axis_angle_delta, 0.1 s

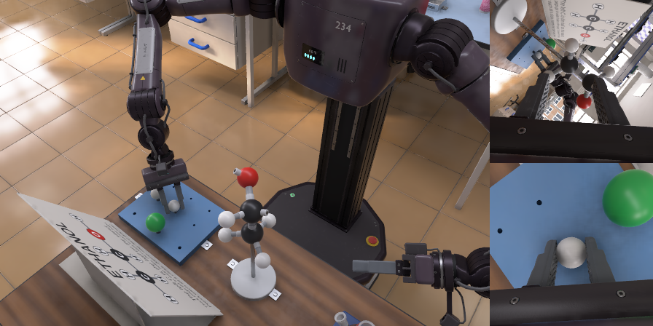R 507 -199 765, 21 37 -90, 87 -50 0, 29. L 475 306 952, 41 -87 -28, 58 1 82, 47. Base. Camera 911 407 1653, -52 -45 -72, -63 77 -3

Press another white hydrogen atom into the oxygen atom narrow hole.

right position: 0.1 0.1 0.1; rotation: -0.56 -0.41 0.72 0.1; gripper: 0.0
left position: 0.0 0.0 0.0; rotation: 0.99 -0.12 0.04 0.1
base: 0.0 0.0 0.0
